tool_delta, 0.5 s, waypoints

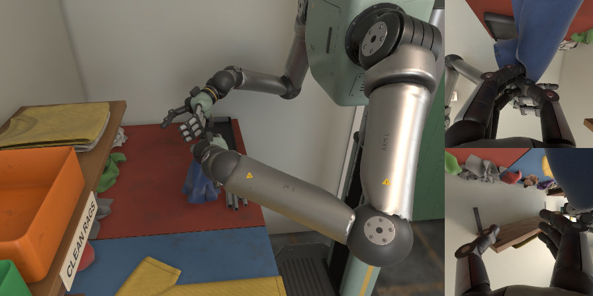R -151 471 843, -62 31 -72, 75 -5 -66, 69, tips 0 -44 145, 23 43 147, 0 43 147, -23 42 147. L -62 505 803, -18 35 92, -98 1 -20, 0, tips 0 2 143, 23 2 143, 0 -13 148, -23 2 143. Base. Camera 1511, -1 54 84, 100 3 0

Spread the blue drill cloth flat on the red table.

R576462473521505502501t500500500i500500500 L500500500t500488494i500500500m500516494r500500500 B500500500
